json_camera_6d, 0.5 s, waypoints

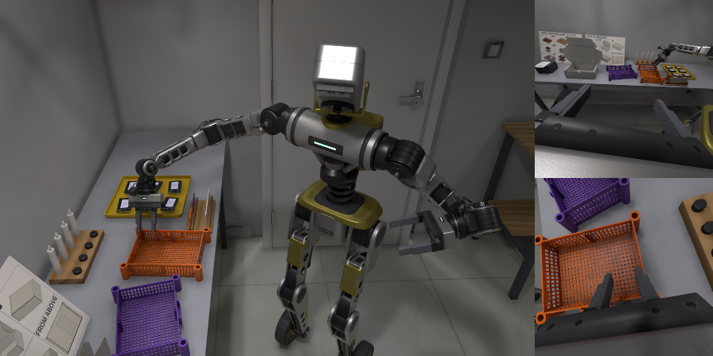R -416 174 1484, -2 100 3, -100 -2 2, 39. L 326 145 1075, -96 21 17, 6 -44 90, 110. Base. Camera 1070, -1 -83 -56
{"right": {"position": [-0.416, 0.174, 1.484], "rotation": [-0.020, 0.027, -0.999, -1.000, -0.018, 0.020], "gripper": 0.039}, "left": {"position": [0.326, 0.145, 1.075], "rotation": [-0.266, -0.874, -0.406, 0.060, -0.436, 0.898], "gripper": 0.110}, "base": [0.000, 0.000, 0.000]}

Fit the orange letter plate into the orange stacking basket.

{"right": {"position": [-0.288, 0.063, 1.583], "rotation": [0.033, 0.157, -0.987, -0.999, 0.021, -0.030], "gripper": 0.039}, "left": {"position": [0.326, 0.145, 1.075], "rotation": [-0.267, -0.874, -0.406, 0.060, -0.436, 0.898], "gripper": 0.110}, "base": [0.000, 0.000, 0.000]}
